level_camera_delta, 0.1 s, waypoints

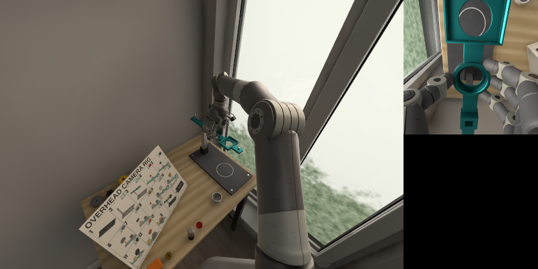R 81 579 696, -3 100 0, -75 -2 -66, 59, tips 0 -40 175, 30 29 178, 0 42 178, -30 26 178. Base. Camera 831, 0 65 76, 100 0 0

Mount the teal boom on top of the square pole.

R500503499500500500486t500543483i500476492m500476495r500478493 B501500500
